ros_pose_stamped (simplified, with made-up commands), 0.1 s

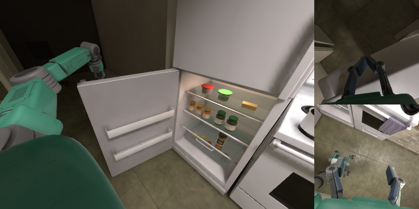R 371 -331 1284, 34 -5 -94, 8 -99 8, 99. L 380 925 1095, 20 35 -92, 87 -49 0, 0. Base. Head 46 31. Camera 104 68 1374, 59 61 -52, 72 -70 0
right_pose: {position: {x: 0.3706, y: -0.3311, z: 1.2844}, orientation: {x: 0.984, y: 0.045, z: 0.172, w: 0.031}}
right_gripper: {position: 0.0987}
left_pose: {position: {x: 0.3799, y: 0.9252, z: 1.0952}, orientation: {x: -0.845, y: -0.493, z: -0.177, w: 0.104}}
left_gripper: {position: 0.0000}
base: {forward: 0.0000, left: 0.0000, turn_left: 0.000}
head: {pan: 0.799, tilt: 0.549}

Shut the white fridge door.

right_pose: {position: {x: 0.3703, y: -0.3313, z: 1.2845}, orientation: {x: 0.984, y: 0.045, z: 0.172, w: 0.031}}
left_pose: {position: {x: 0.3744, y: 0.9082, z: 1.0728}, orientation: {x: -0.847, y: -0.489, z: -0.181, w: 0.105}}
base: {forward: -0.0001, left: 0.0001, turn_left: 0.000}
head: {pan: 0.796, tilt: 0.550}
